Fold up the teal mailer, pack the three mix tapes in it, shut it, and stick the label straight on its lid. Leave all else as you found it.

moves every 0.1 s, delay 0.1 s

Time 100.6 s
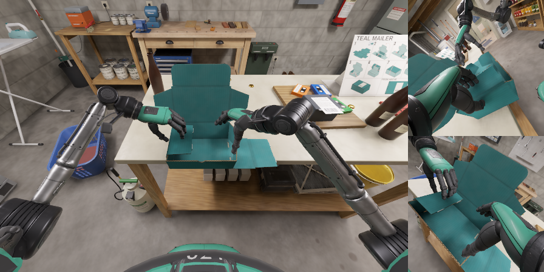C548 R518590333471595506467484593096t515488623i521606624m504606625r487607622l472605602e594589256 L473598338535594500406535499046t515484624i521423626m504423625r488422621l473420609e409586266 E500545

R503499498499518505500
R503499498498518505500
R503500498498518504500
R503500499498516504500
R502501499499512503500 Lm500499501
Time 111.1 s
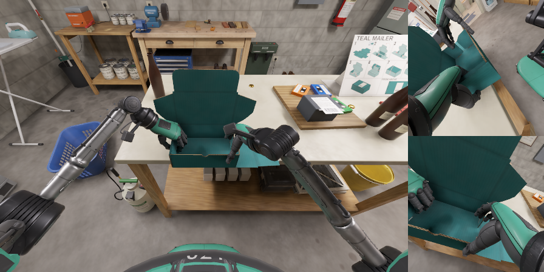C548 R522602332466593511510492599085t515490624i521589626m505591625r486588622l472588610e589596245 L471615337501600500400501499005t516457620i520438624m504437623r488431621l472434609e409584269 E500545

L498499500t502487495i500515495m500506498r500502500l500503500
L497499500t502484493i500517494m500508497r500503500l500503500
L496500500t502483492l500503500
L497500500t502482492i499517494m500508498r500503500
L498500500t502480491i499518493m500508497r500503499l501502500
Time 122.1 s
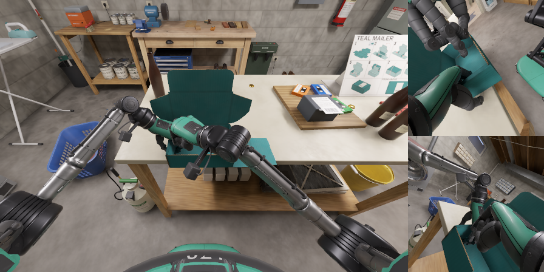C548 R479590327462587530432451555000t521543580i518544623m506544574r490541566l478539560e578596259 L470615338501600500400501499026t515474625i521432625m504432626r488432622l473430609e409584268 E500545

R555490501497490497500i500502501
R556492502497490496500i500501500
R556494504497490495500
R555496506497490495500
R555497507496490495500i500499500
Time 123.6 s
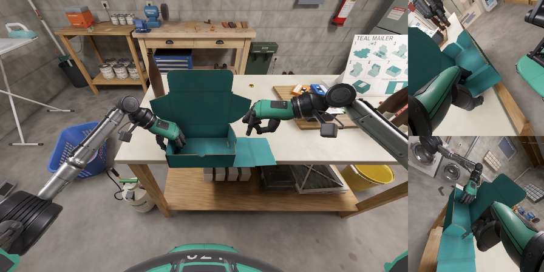C548 R536584332471595510410469531000t521544580i518547624m506544574r490541566l478539560e615568253 L469615338501600500400501499026t515474625i521432625m504432626r488432622l473430609e408584268 E500545

Rt507511507i502506502
Rt507511507i502506502m499498494r500498495
Rt506511505i501510502m500498495r500499497
Rt504512502
Rt503513500i501507501
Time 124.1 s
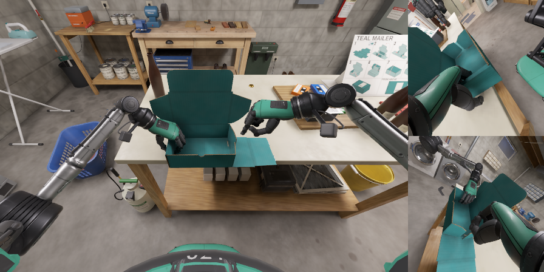C548 R536584332471595510410469531000t529556590i520566629m505541565r490538560l478538555e615568253 L469615338501600500400501499026t515474625i521432625m504432626r488432622l473430609e408584268 E500545

Rt501514497i501507500
Rt500514495i501507500
Rt500514493i501507500
Rt499515491i501507500
Ri501507500
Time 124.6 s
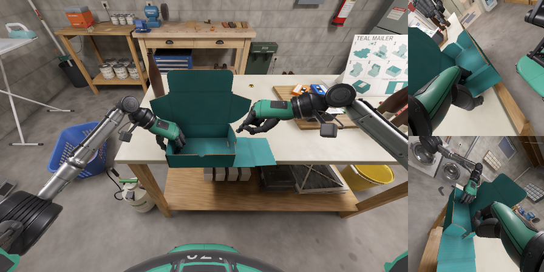C548 R536584332471595510410469531000t532571591i521581629m505540564r490538559l478538555e615568253 L469615338501600500400501499026t515474625i521432625m504432626r488432622l473430609e408584268 E500545

Rt499510493i502507499
R503501501499499499500t499508494i502506499 L500498500t500503500i500498500m500498500r500497500l500497500
R518509505498497495500t499507495i502507499 L500491500t500508500i500492500m500492500r500491500l500492500
R535518511497496490500t499506496i502507499 L500482500t500512500i500489500m500489500r500489500l500491500
R546523514497495487500i502506498 L500470498r500491500l500492500
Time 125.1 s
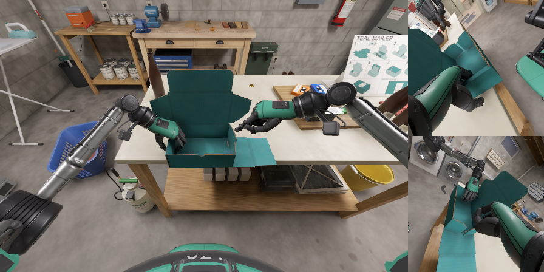C548 R541587333475596508408474530000t533579590i521596627m505540564r490538559l478538555e615568254 L470613338501600500400501499036t515479625i521428625m504427626r488427622l473425609e409584269 E500545

R547524514497494486500t499504497i502506498 L502461496l500495500
R547524514497493486500i502507497 L508458495
R546523514497494487500i502510496 L516463495500499500500
R543522513497494487500i501511496 L533477496500498500500
R538520511497495488500i501512495 L546493498500497500500
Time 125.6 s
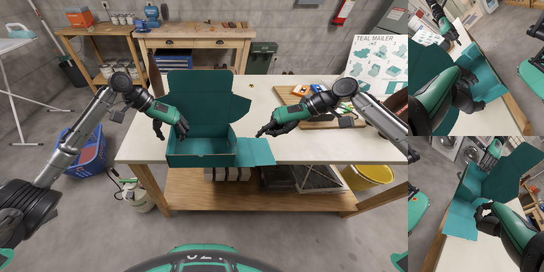C548 R565599340497600501402497521000t532583588i524608623m505540564r490538559l478538555e615565259 L474595336501600500400501498050t515486625i521421625m504421626r488420622l473418609e408580273 E500545

R525513508498497492500i501510495 L545509501
R512506504499499496500 L534521504500498500500
R503501501i501508495 L518535505
Ri501508494 L505544507
Ri501508494 L499542507
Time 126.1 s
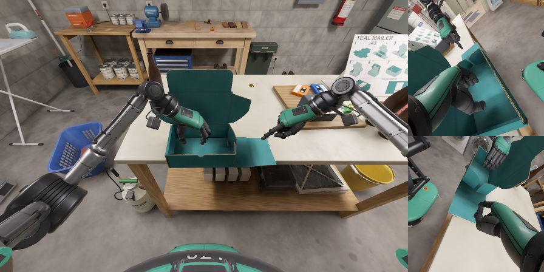C548 R575604343507600498402507517000t532583587i525623615m505540564r490538559l478538555e613565262 L491604337500600500400500495050t515486625i521421625m504421626r488420622l473418609e418583277 E500545

Ri501509493 L499533505
Ri501510492 L500523503
Ri501510492 L500515501
Ri501508492 L499509499
Ri500506493 L499510499m499499500
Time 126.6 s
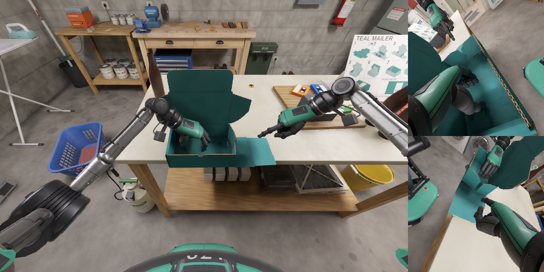C548 R575604343507600499402507517000t532583587i526638603m505540564r490538559l478538555e613565263 L491616340501600501400501495050t515487624i521421625m505422625r488420622l473418609e420586275 E500545

Ri500504494 Lt500499500m499498500
Lt500498500i500499501
hold
Ri500501500
hold
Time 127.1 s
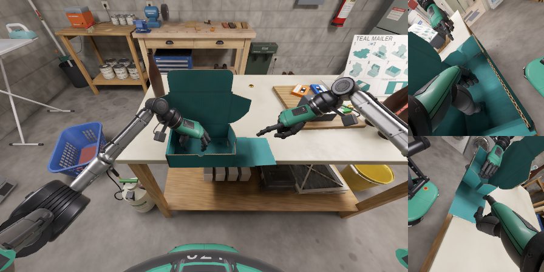C548 R575604343507600499402507517000t532583587i527643596m505540564r490538559l478538555e613565263 L491616340501600501400501495051t515487624i521422625m504420625r488420622l473418609e420586275 E500545

Lt500497500i499498500
R500501502 Lm500501500
Li499497500
Lt500496500m501501500
R500500502 Li500497501
